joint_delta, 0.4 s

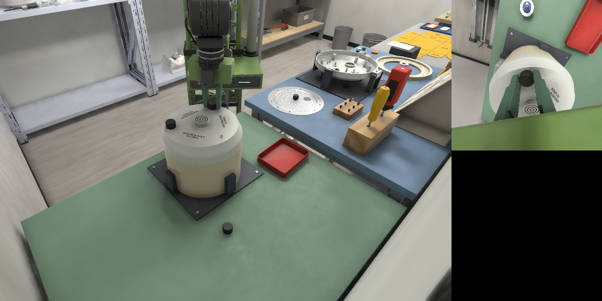R joints 1 23 120 0 37 -166, 689 -16 178, 0 0 -100, 27 96 0, 25. Torso joints 568. Base. Camera 1347 -15 585, -75 4 -66, 5 100 0

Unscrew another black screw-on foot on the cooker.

R500500499500501550510 B500500500
